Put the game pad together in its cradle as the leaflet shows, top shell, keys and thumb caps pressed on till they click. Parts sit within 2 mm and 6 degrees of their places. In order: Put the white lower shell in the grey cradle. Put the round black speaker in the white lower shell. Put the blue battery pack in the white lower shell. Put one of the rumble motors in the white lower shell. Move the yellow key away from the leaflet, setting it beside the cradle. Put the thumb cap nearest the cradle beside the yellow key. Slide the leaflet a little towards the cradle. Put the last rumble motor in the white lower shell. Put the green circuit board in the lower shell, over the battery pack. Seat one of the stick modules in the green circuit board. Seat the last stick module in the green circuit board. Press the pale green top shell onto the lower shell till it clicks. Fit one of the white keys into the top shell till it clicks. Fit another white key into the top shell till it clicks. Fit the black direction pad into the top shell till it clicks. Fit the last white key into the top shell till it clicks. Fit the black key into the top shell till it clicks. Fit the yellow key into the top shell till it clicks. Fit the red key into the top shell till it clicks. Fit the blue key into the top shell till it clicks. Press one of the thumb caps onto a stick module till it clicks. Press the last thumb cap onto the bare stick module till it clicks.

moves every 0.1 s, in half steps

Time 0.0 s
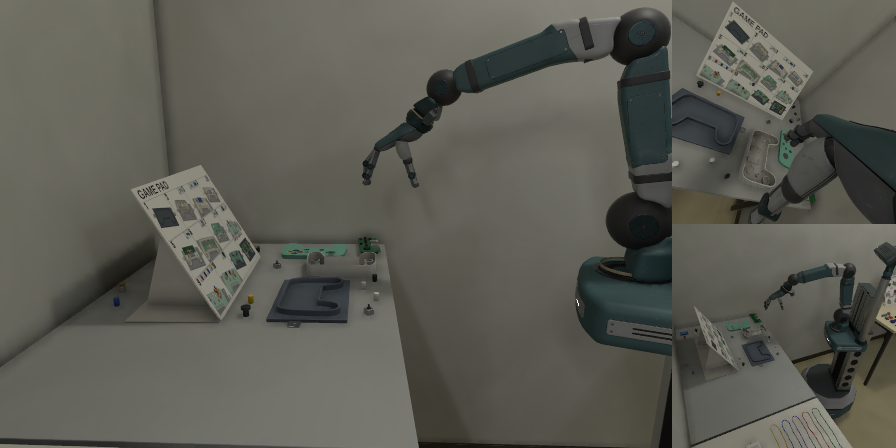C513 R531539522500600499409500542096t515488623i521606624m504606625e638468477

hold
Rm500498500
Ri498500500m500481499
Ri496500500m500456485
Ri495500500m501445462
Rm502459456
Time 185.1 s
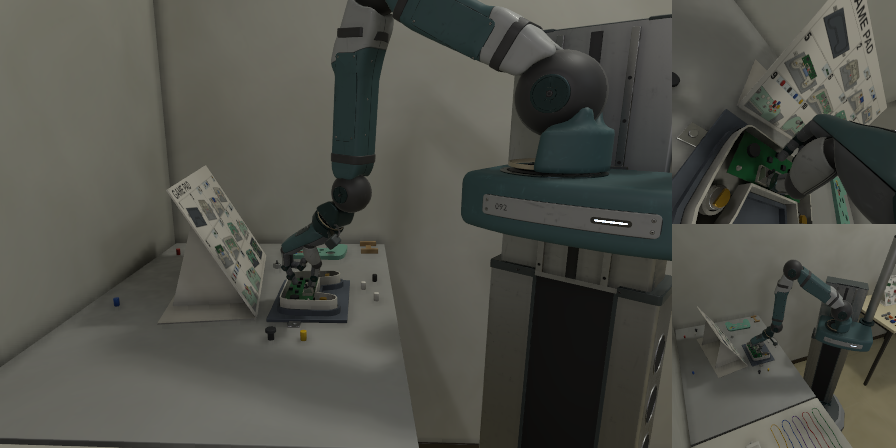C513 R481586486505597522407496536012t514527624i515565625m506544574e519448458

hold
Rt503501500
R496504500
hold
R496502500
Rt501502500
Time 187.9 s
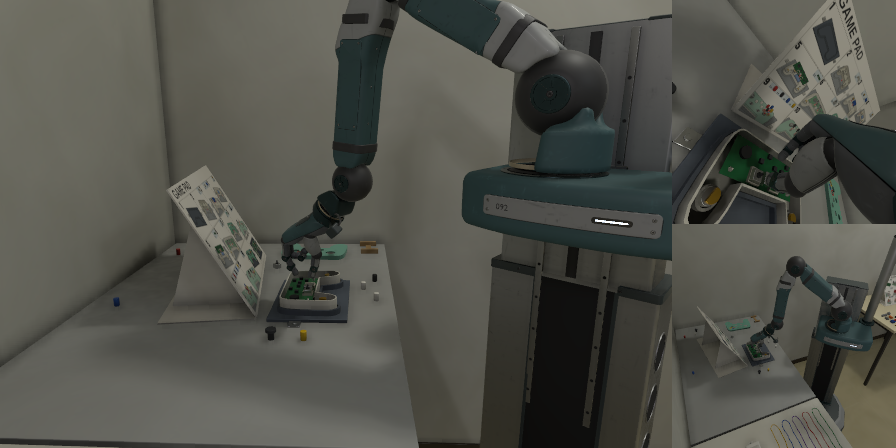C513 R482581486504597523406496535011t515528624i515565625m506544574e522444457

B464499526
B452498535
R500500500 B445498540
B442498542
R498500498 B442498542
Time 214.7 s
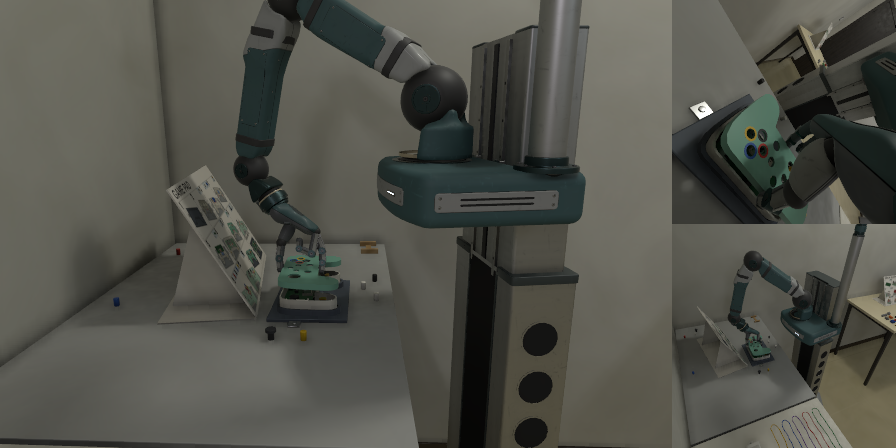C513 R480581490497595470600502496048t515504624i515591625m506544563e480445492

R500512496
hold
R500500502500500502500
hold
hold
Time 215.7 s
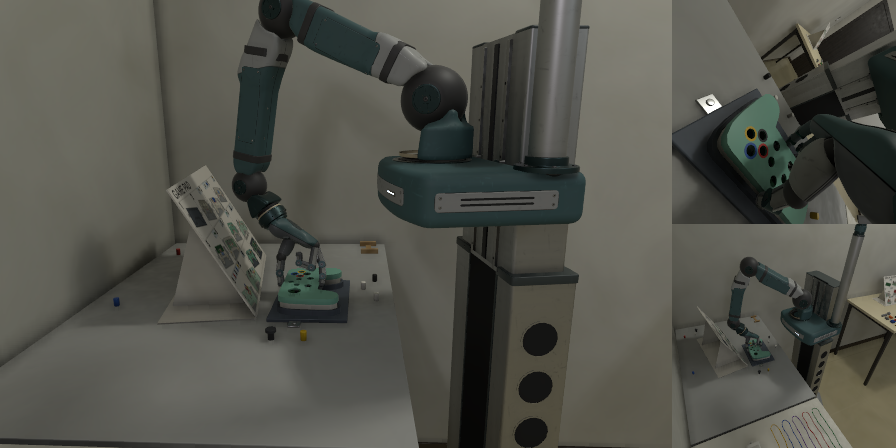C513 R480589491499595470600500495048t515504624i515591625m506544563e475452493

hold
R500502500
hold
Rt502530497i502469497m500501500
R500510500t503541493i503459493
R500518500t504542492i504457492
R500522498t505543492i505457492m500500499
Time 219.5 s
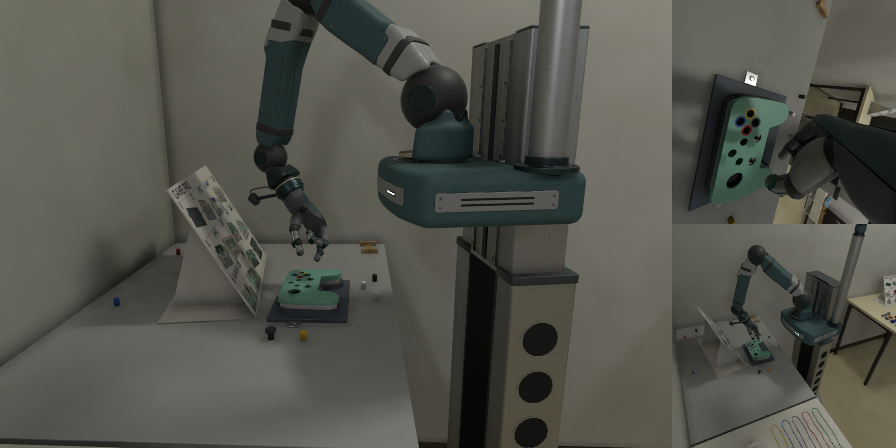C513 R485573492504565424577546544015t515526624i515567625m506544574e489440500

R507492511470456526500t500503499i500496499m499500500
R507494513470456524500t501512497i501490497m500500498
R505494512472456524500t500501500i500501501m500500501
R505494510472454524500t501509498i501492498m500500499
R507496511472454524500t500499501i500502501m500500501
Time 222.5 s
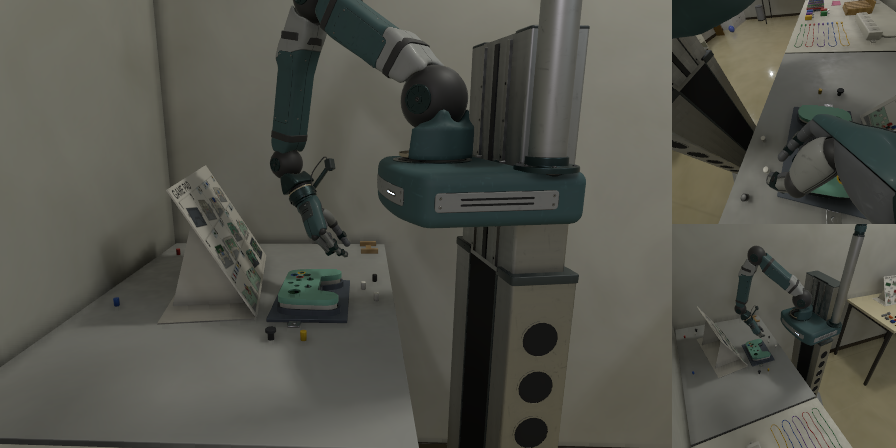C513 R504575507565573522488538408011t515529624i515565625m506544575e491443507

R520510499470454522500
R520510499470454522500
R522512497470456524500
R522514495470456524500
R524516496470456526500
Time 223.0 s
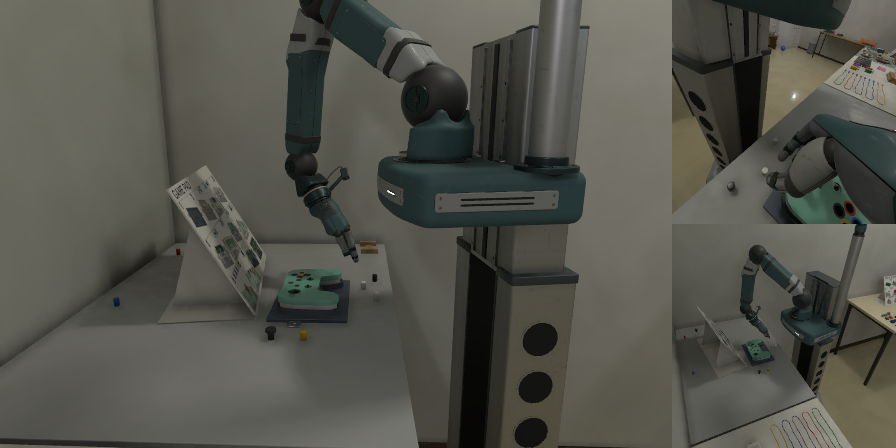C513 R509578507540589521519514403011t515529624i515565625m506544575e494443510

R522516495472462524500
R512510495481476515500
R502504498
hold
hold
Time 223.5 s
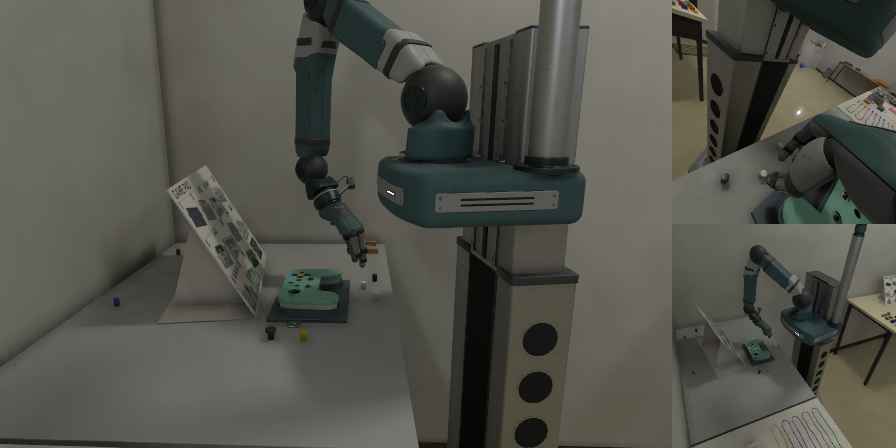C513 R512581506523597512540502408011t515529624i515565625m506544575e496444513

R504510496496492506500
R508518495489486509500
R508512497491490507500
R502504500
R500500500
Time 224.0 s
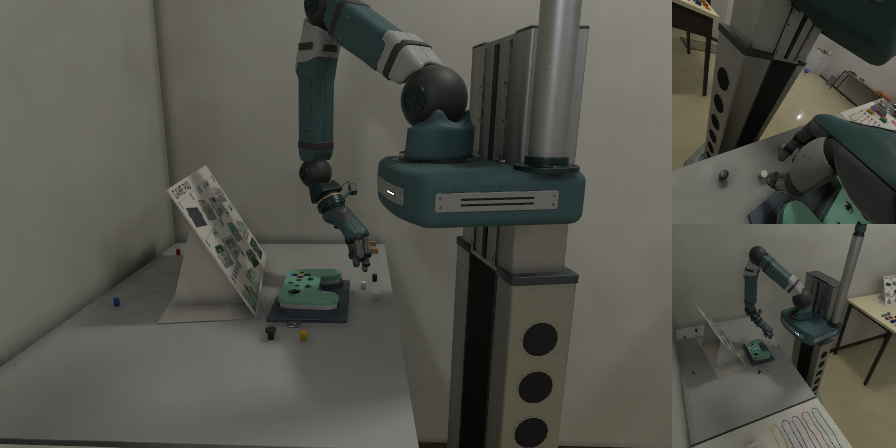C513 R513584505517598509546500411011t515529624i515565625m506544575e496446515

hold
R500502500
R504516502
R506530502500502500500
R506536502500504500500
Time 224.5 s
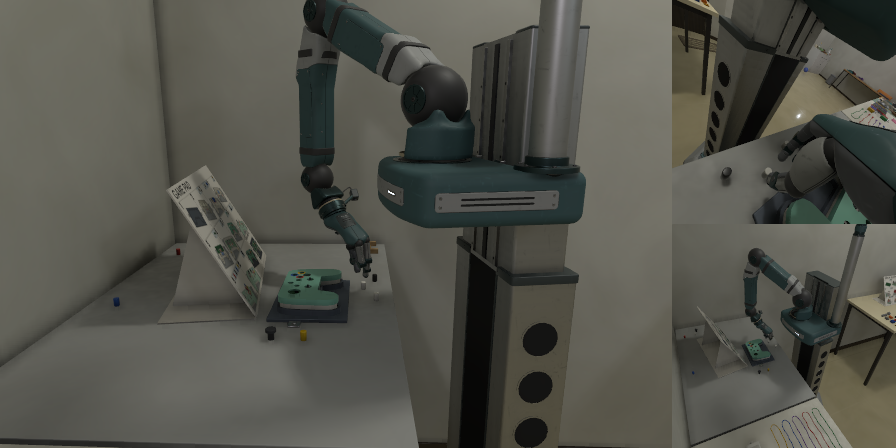C513 R514588506517598509545500411011t515529624i515565625m506544575e496449517

R506534500
R502530500
R500522500
R500512500
hold
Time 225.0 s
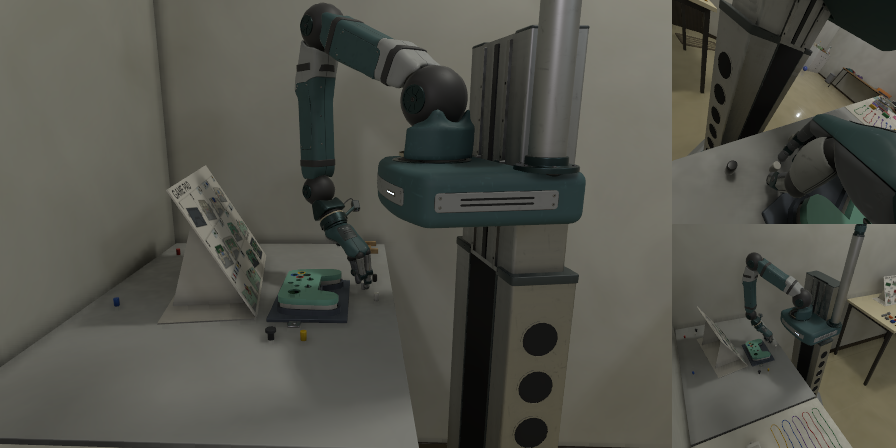C513 R514594506518598508544500410011t515529624i515565625m506544575e494455520

hold
Rt500505500i500496500
hold
Rt500505500
Rt500504500i500496500
Rt500504500i500496500
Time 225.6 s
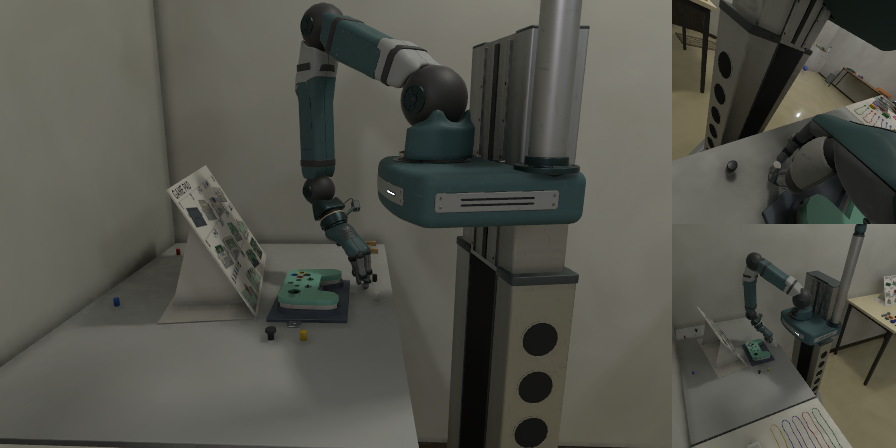C513 R514594506517598509544500410003t515534624i516561625m506544575e494455520

Rt500504500i500496500
Rt500501500i500499500
Rt501505498i501495498m500500498
Rt501509497i502492497m500500497
Rt501509497m500500497
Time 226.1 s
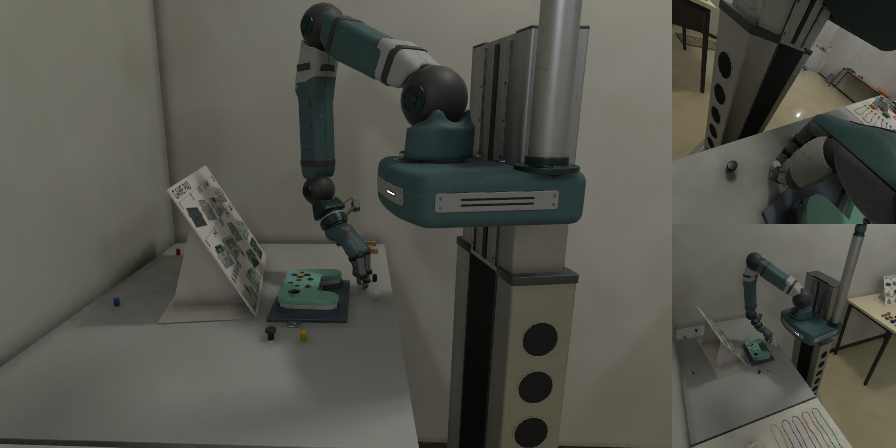C513 R514594506517598509544500410000t515536624i516558625m506544573e494455520

Rt500509497i501491497m500500497
Rm500500497
Rt501509497m500500497
Rm500500497
Rm500500497
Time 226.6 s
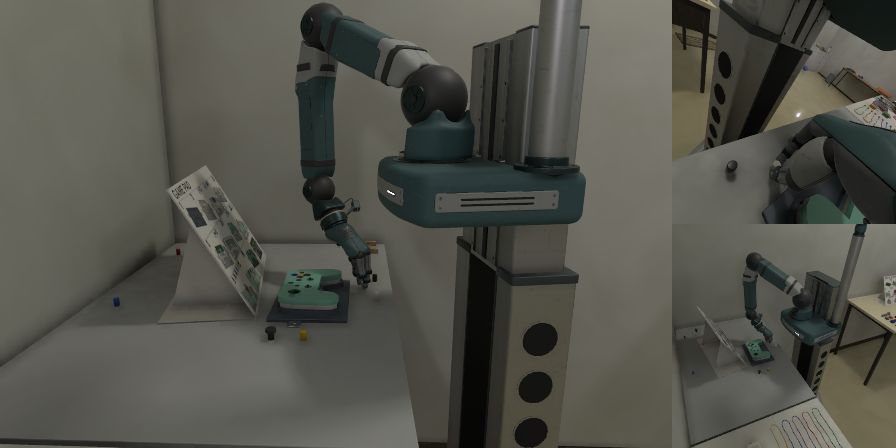C513 R514594506517598509544500410000t515537624i516558625m506544568e494455520

R500496500m500500497
R500476500m500500497
R498452500504502498500
R484438497514508495500m500500497
R466436494524512494500
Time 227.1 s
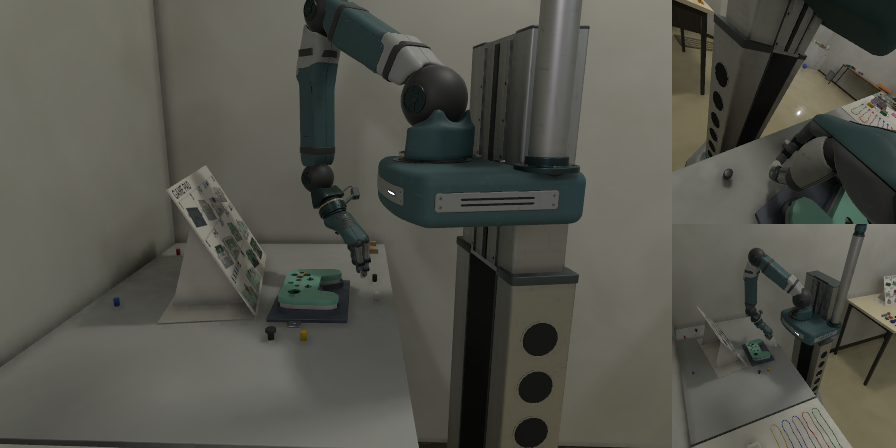C513 R513585506519597513542504409000t515537624i516558625m507544564e496446515

R451442489531514492500
R445450484531516492500
R443456482529518492500
R445458478528520494500
R450458473526520496500
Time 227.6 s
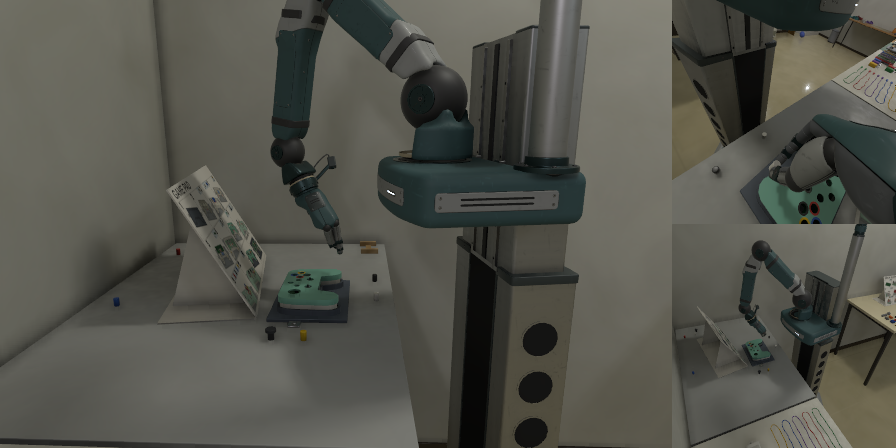C513 R498571502530588536529528408000t515537624i516558625m507544563e493433495

R456460467526522498500
R466462462526524500500
R477464456524522502500
R495472458518518503500
R508480466512512503500
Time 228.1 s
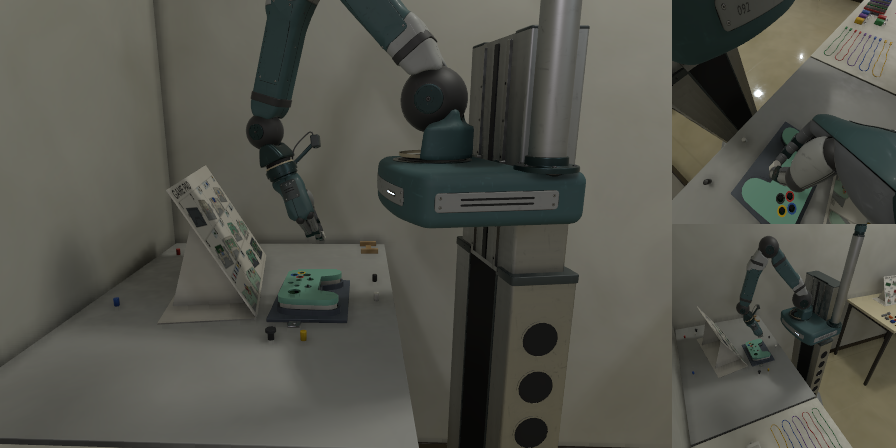C513 R491561491538579549511549413000t515537624i516558625m507544563e496425479

R509490485506506502500
hold
hold
hold
R500500500
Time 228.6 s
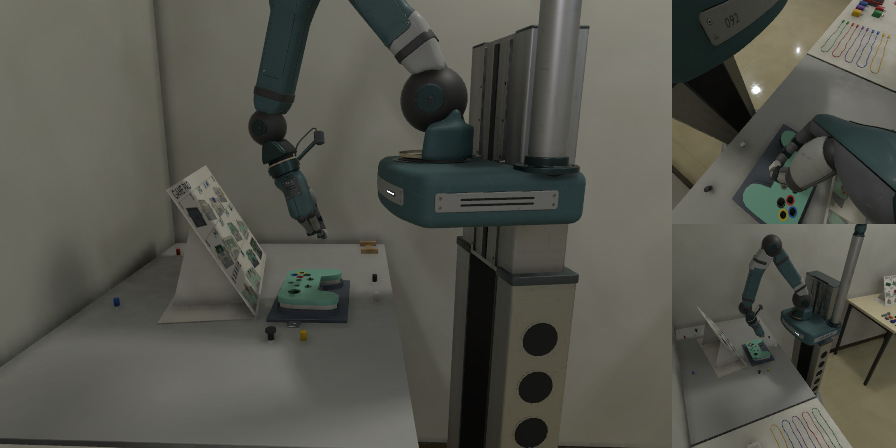C513 R492560489538578550508551414000t515537624i516558625m507544563e498424477

hold
R500498500
R500488500e500488500
R500476500e498476500
R500466500e498464502
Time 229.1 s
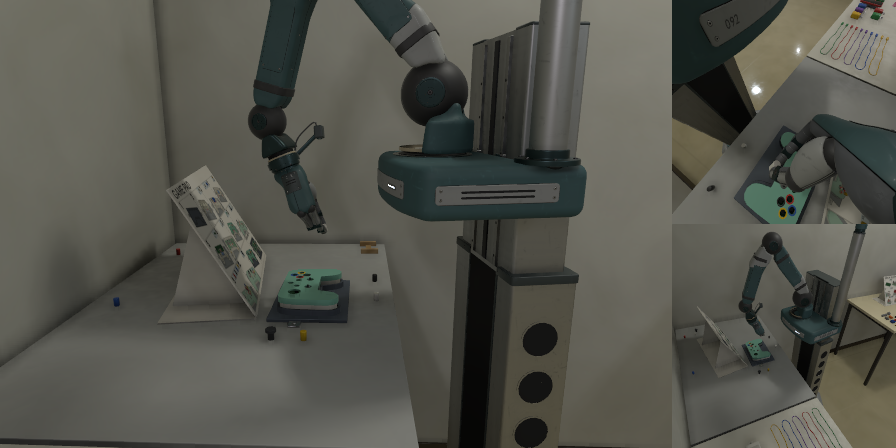C513 R492557488538578550508551414000t515537624i516558625m507544563e498421477

R500456500e502456500
R500446500e510450497
R500450500e508454499
R500456500e502458500
R500460500e498460500
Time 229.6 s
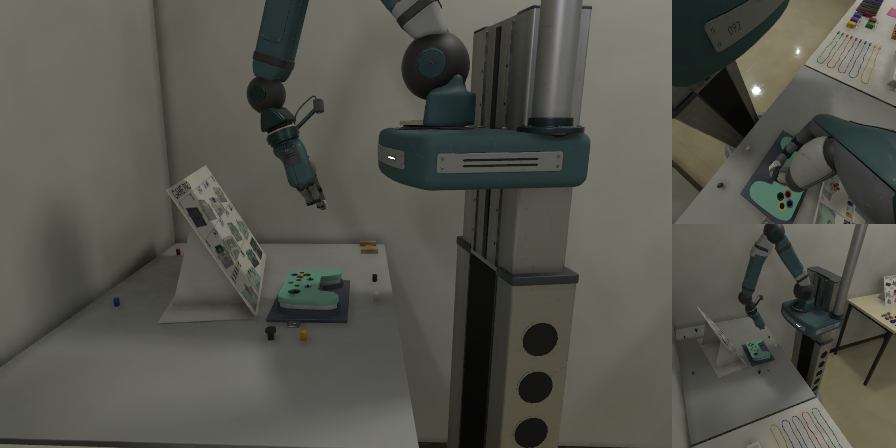C513 R492543489538578550508551414000t515537624i516558625m507544563e499409477

R500460500e500460500
R500462500e498462500
R500460500e498460500
R500460500e498458500
R500456500e500458500
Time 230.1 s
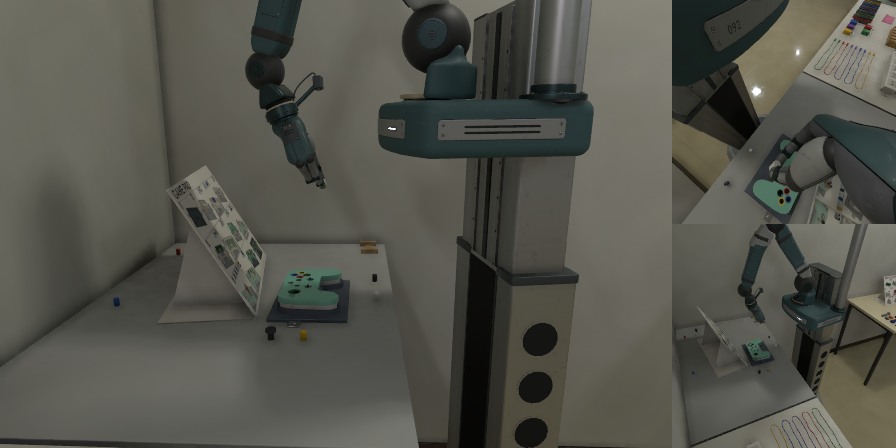C513 R492532489538578550508551414000t515537624i516558625m507544563e499398477

R500456500e500458500
R500458500e500458500
R500460500e498460500
R500460500e498460500
R500464500e494462502
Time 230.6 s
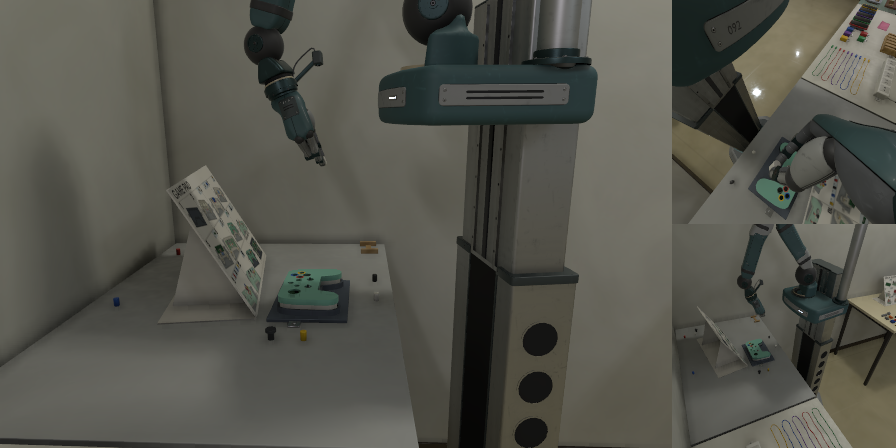C513 R492521489538578550508551414000t515537624i516558625m507544563e499386477

R500476500e488470503
R500488500e492484503
hold
hold
hold
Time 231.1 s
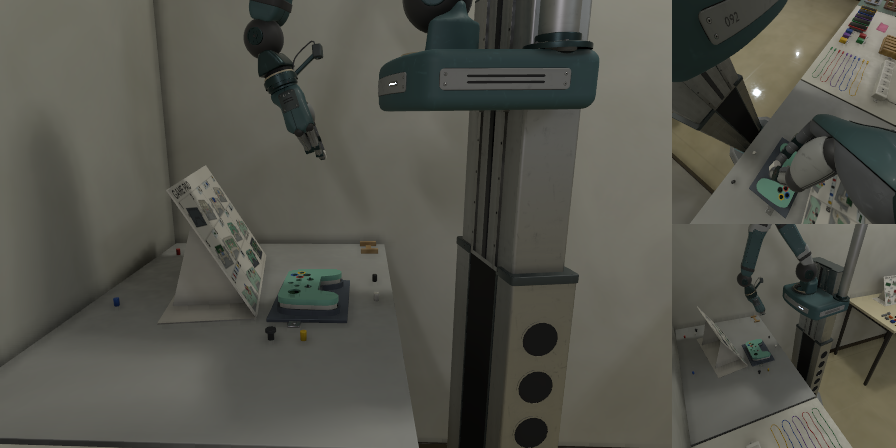C513 R492518489538578550508551414000t515537624i516558625m507544563e498382477

hold
R494522502506514504500
R486548501513528509500
R480566499519538513500
R476576496521546517500
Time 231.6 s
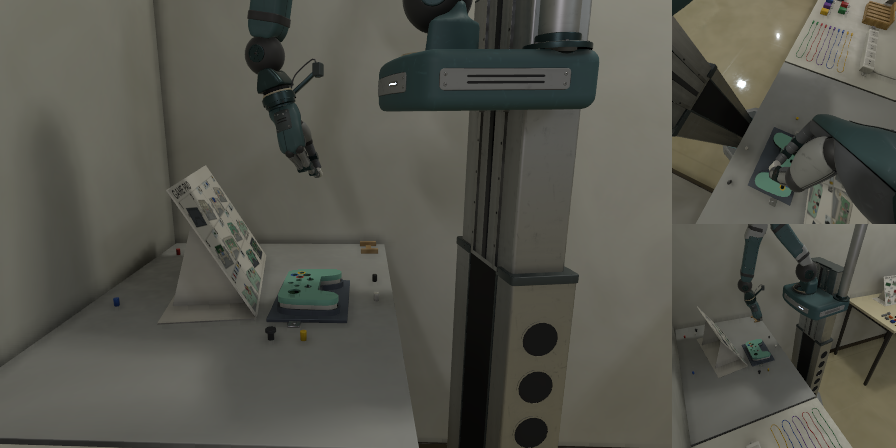C513 R489529488544575549486560421000t515537624i516558625m507544563e491388479

R476578494521550521500
R476576494518550525500
R478572495516550527500
R482568495514550529500
R482562495510550529500
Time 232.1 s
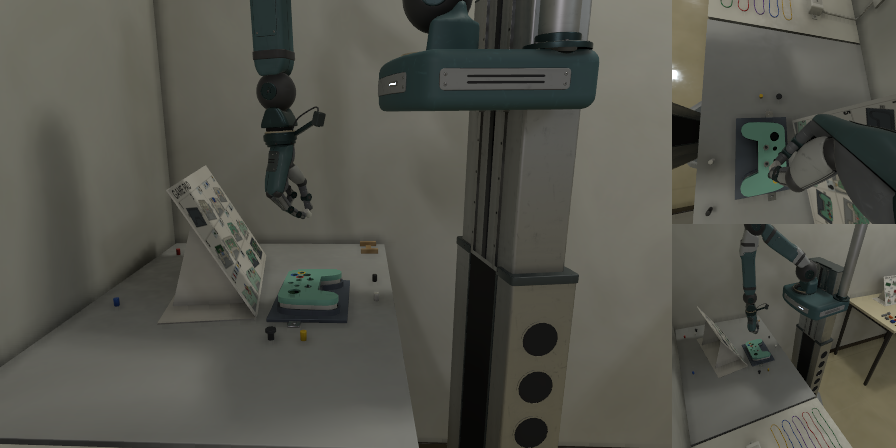C513 R483550485548579538440561448000t515537624i516558625m507544563e478401482

R484558495508550531500
R486556495506550532500
R488554495504550534500
R488550495502550534500
R492548495500548536500
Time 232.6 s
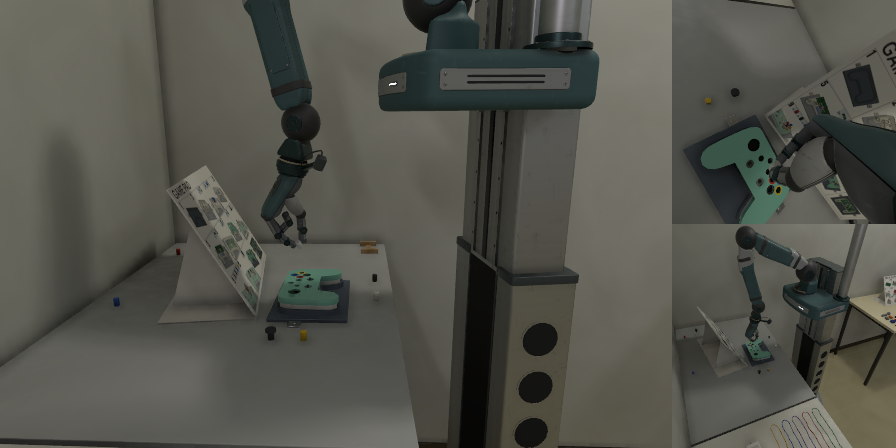C513 R479563484539589522411543483000t515537624i516558625m507544563e469416486

R496546500497546538500
R498544502496546538500
R500544506495544540500
R503542508495540540500
R507538509496532532500
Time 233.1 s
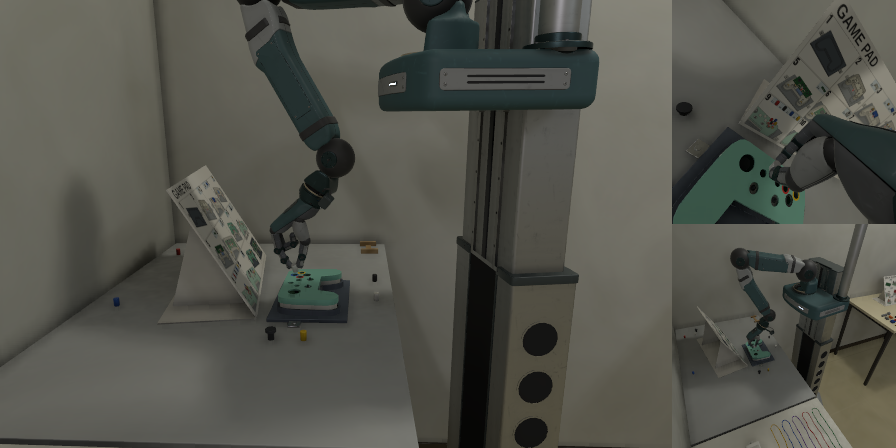C513 R478577484509599506403508524000t515537624i516558625m507544563e464441492

R505532508498522524500
R504520506499512514500
hold
hold
hold
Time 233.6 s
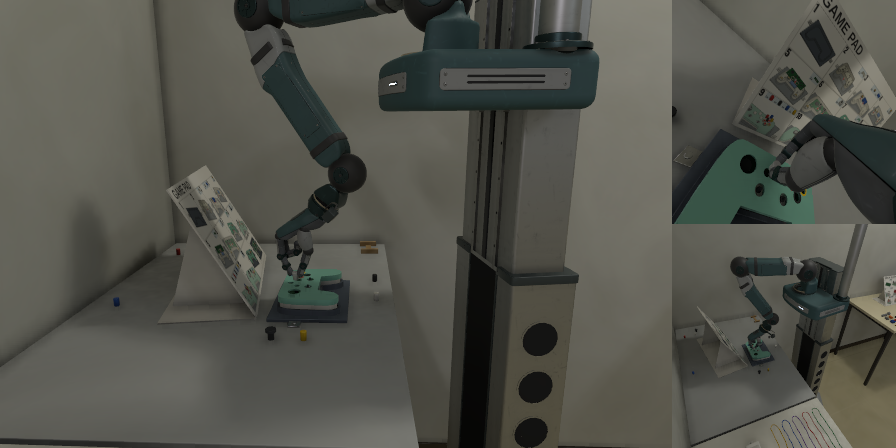C513 R478580485501600505405500531000t515537624i516558625m507544563e464451494

R500508502
R500516504
R500518502
R500516500
R500508496500498500500
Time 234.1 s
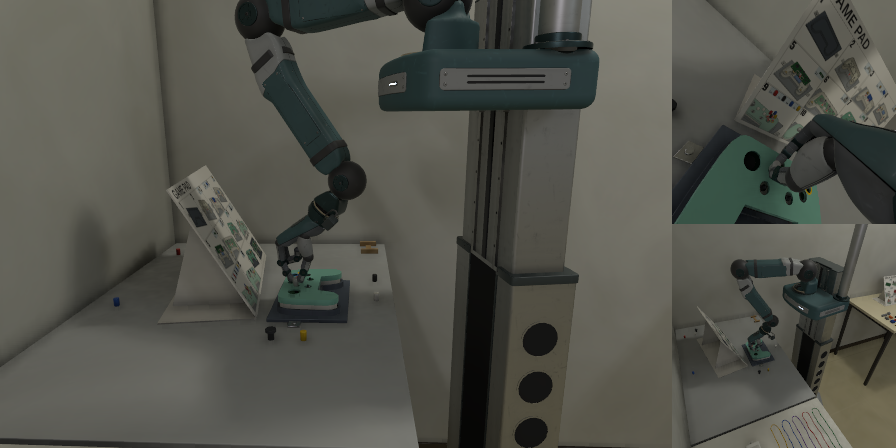C513 R478584486502600505405500531000t515537624i516558625m507544563e464455495

R498502496
R498502498494508502500
R502504502488522505500
R503508508479538511500
R505510512473548514500
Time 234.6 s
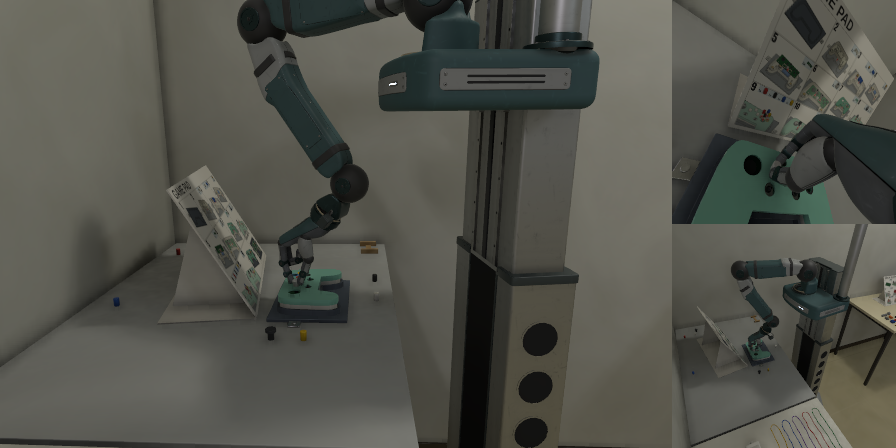C513 R478585486496600493413500549000t515536624i516558625m507544563e464457496

R503506508481534511500
hold
hold
Rt501507498i501493498m500501500
Rt500502499i500498499m500501500
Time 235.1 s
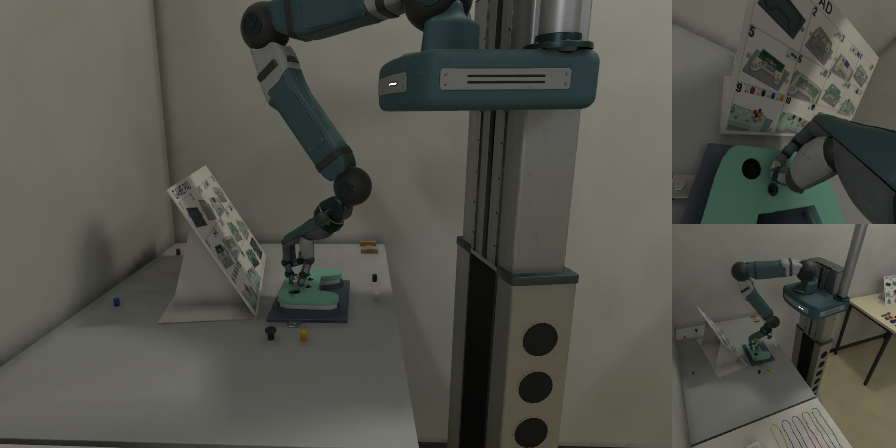C513 R478586486492599488419500558000t515536624i516558625m507545563e466459498

Rt500499500i500501500m500499500
Rt500498500i500503500m500499500
Rt500498500
hold
hold
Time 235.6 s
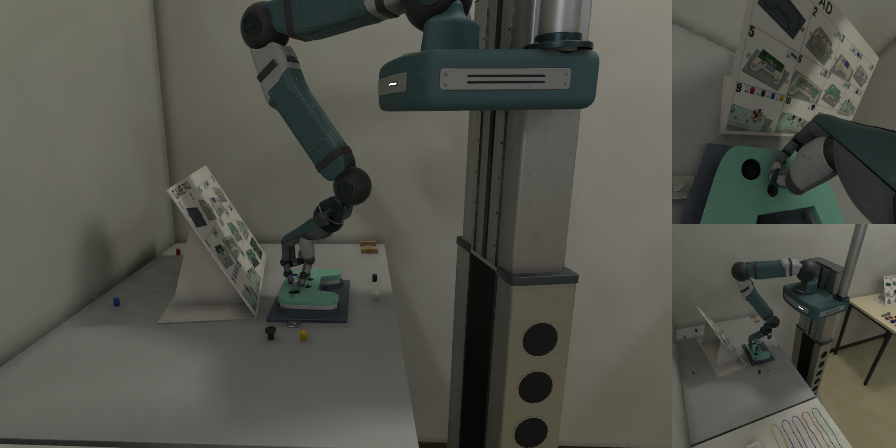C513 R478586486492599489418500558004t515533624i516561625m507544563e466459498

R502490500
R502480500
R500484500t500499500m500499503
Ri499501500m500499507
Rt500499500m500500506
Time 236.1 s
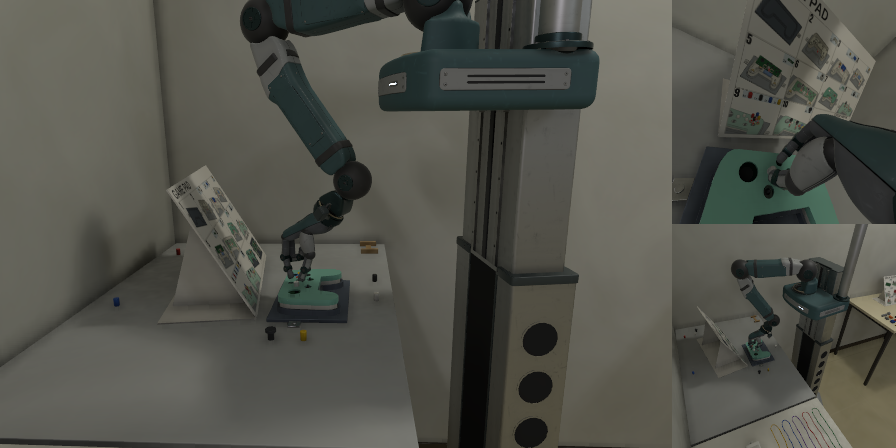C513 R478583486492599489418500558005t515533624i515562625m507543567e465456498

Rm500500504
Rt500504500i500496500m499501506
R500502500
hold
Rt500503500i500496500m500500501
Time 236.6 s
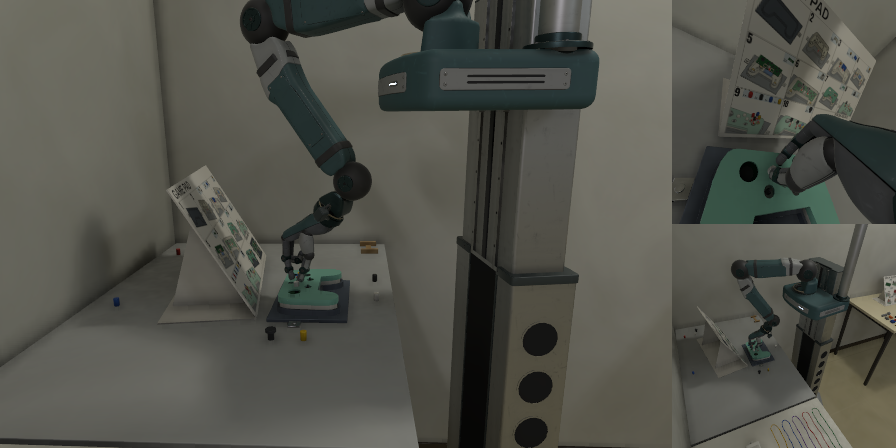C513 R478583486492599489418500558000t515536624i516558625m506544574e465457498

Rt500503500i500496500
Rt500503500i500496500
Rt500503500i500495500
Rt500503500
R500502500t500503500
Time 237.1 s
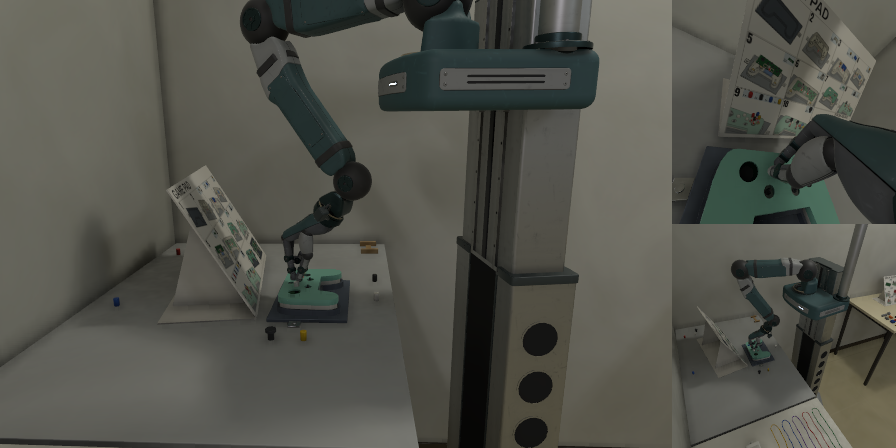C513 R478583486492599489418500558000t515540624i516553626m506543574e465457498

R500506500t501500500i500497499
R500512500t501507498i502491497m500500499
R500514500t502516494i504482493m500500497
R500516500t503525489i505474488
Ri505474487m500500497
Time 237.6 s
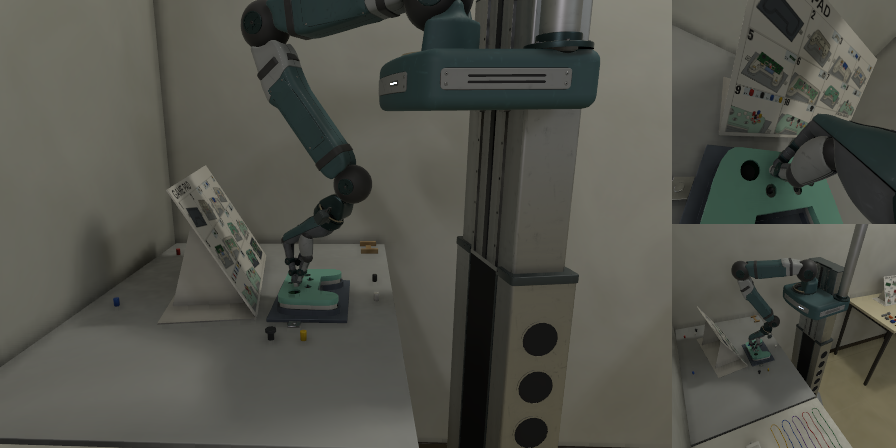C513 R478585486491599489418499558000t515541624i517550625m506543571e465458498

R500514500t503525489m500500497
Rt502521492i504480491m500500497
Rt503526488i505475487m500500497
R500510500m500500497
R500488500t503524489i505476488m500500497
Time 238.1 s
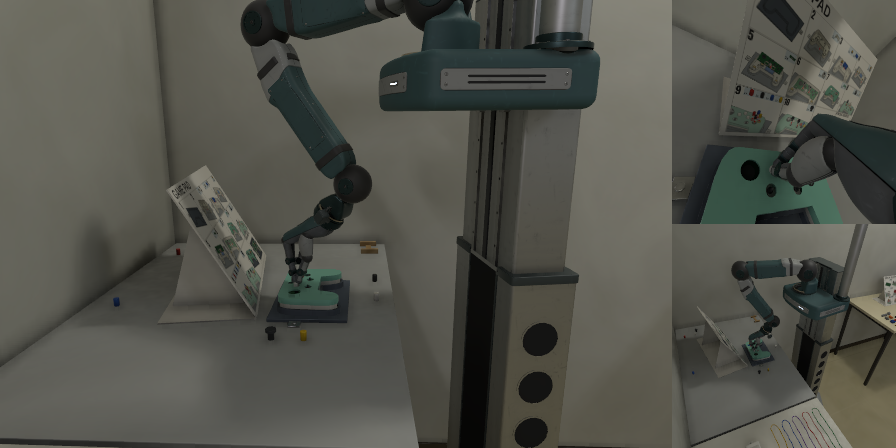C513 R478584486492599488418500558000t515541624i517550625m506544567e465458498

R500464500500498498500t503525489
R504448500505488490500t503516493i503484493m500500501
R510448499511476483500t502500498i500502498m500500505
R514466499514464475500t501488500i498514500m500500506
R518484497514456469500t500487501i498515500m500500506
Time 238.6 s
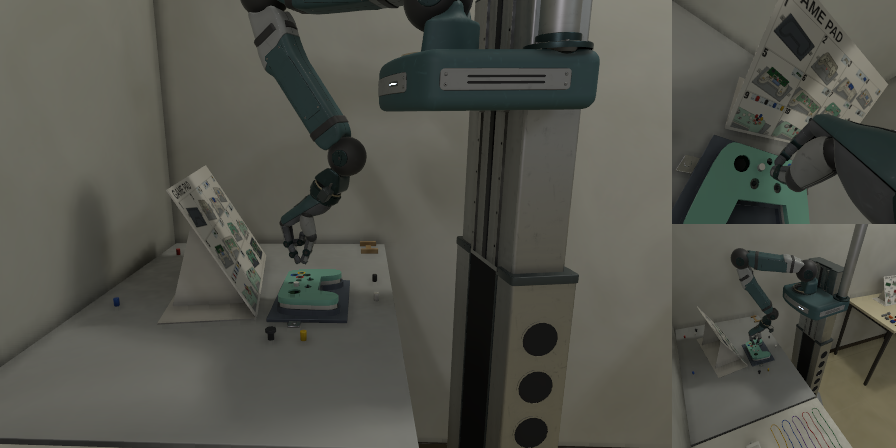C513 R481574486508600497409509540000t515536623i516557625m506543571e466443498

R520494497514452467500m500500502
R520496497512450469500m500500502
R520498497510450471500m500500502
R520500497510450471500
R522502497508448470500
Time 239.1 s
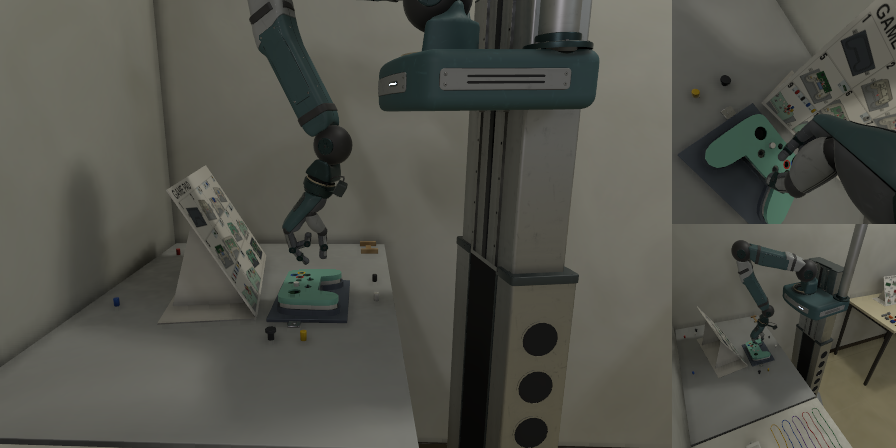C513 R488573486532593518406533498011t515528625i515566625m506543574e467433495

R522504495506448472500
R522504495504446472500
R522504497502446474500
R524504498500446474500
R526506498498446476500
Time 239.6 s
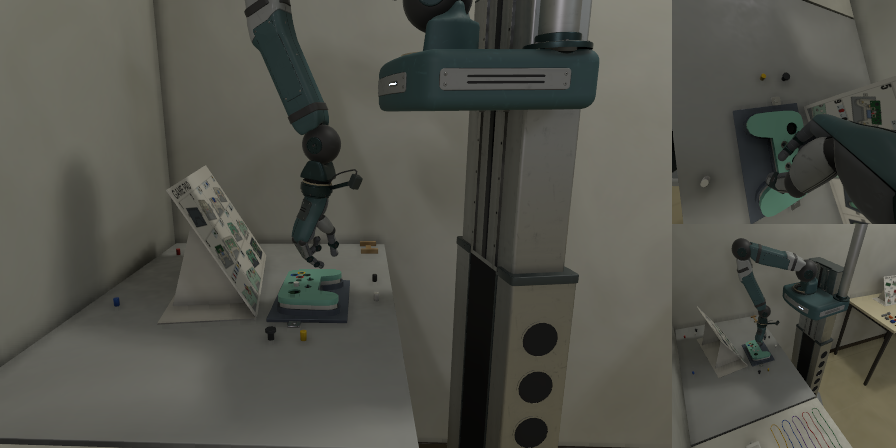C513 R494574486539584537426553459012t515528625i515566625m506543575e466430492

R526506498495446478500
R526506498493446478500
R526504500491446477500
R528504500489446477500
R528506500487446479500
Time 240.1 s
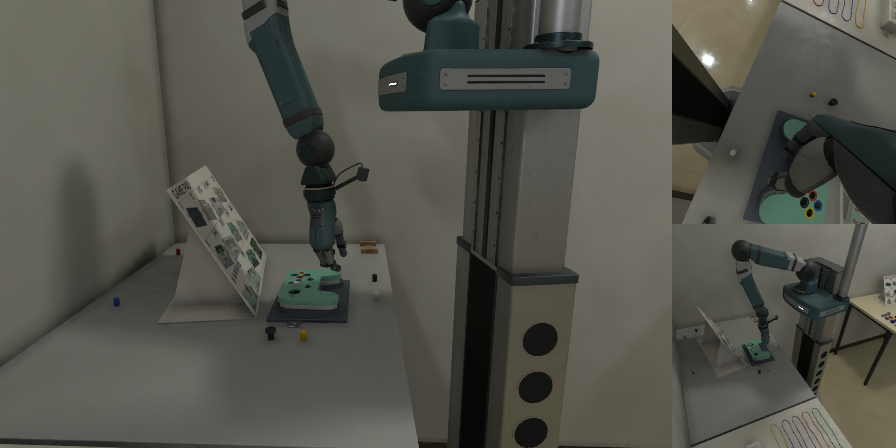C513 R502575487532579552473560425012t515528625i515566625m506543575e466432492

R528506500483446479500
R530506500481446479500
R528506502479448481500
R530506502475450482500
R532508502471452482500
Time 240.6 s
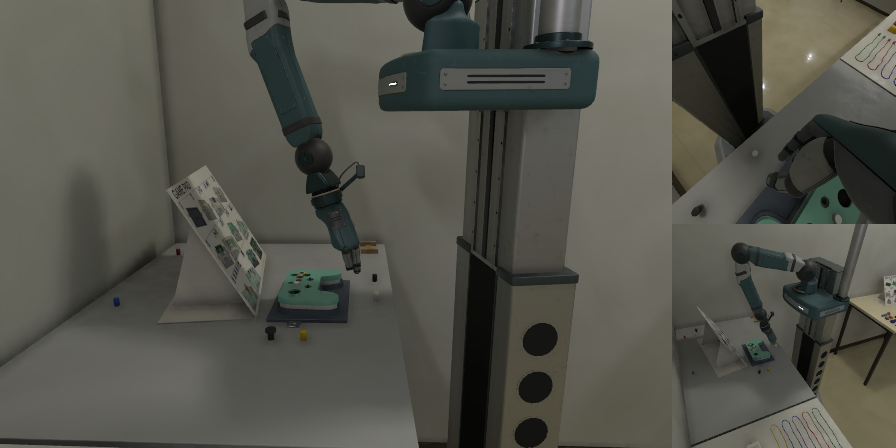C513 R510577487521585548524543413012t515528625i515566625m506543575e466436495

R532510502467454484500
R532510504463456486500
R532512506459460489500
R530516506456466491500
R526520504462474496500
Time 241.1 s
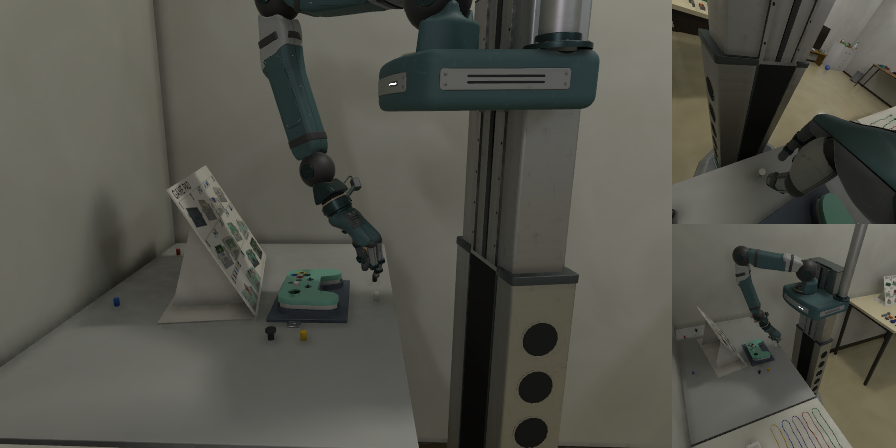C513 R517580487517596524556511418012t515528625i515566625m506543575e471443508

R518522501472484498500
R508516501486492499500
hold
hold
hold
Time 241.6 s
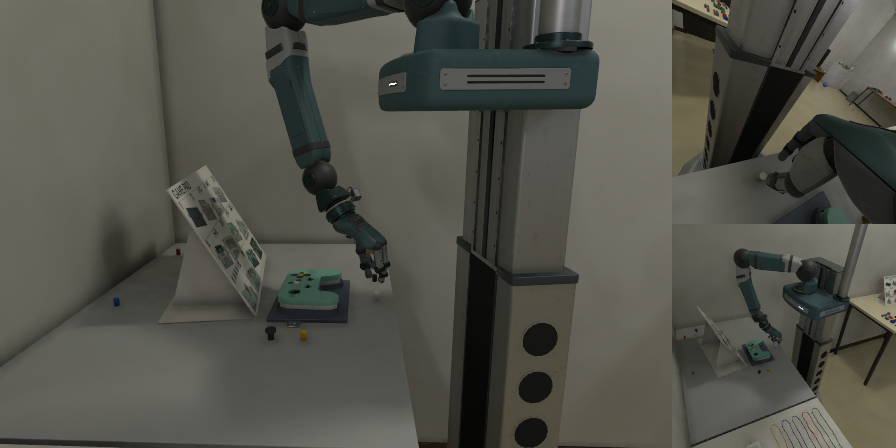C513 R520584487516598512563500422012t515528625i515566625m506543575e474447513

R502516502502506500500
R504532506502510500500
R506536506500508500500
R504534506500506500500
R502530502
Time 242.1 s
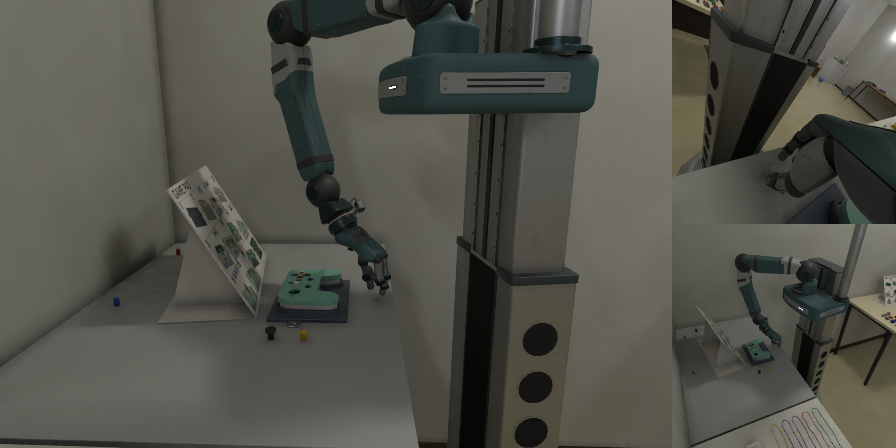C513 R521592489517598512558500418012t515528625i515566625m506543575e476454516

R500524500
R500514500
R500504500
hold
Rt500506500i500495500
hold
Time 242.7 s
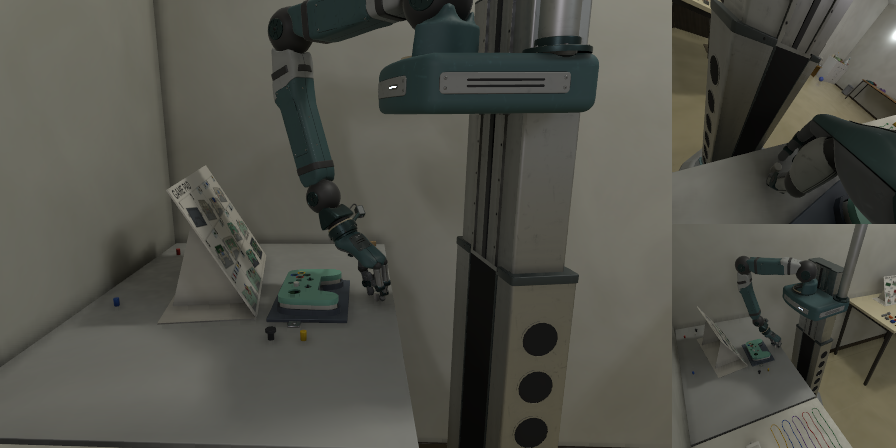C513 R521594489517598512558500418010t515529625i515565625m506543575e477458516

Rt500506500
Rt500505500i500495500
Rt500505500i500495500
Rt500505500i501495500
Rt501504499i501497499m500500499
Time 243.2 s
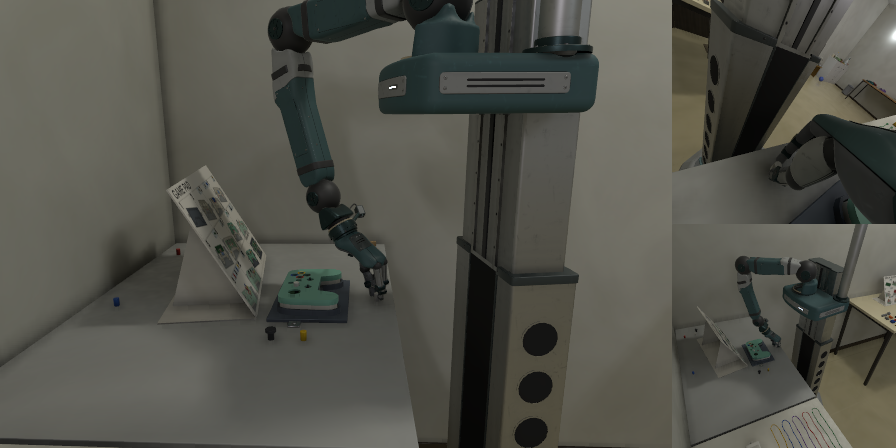C513 R521594489517598512558500418001t515535625i516559626m506543575e477458516

Rt501507497i501493497m500500497
Rt501511496i501489496
Rm500500497
Rt501511496m500500497
Rm500500497
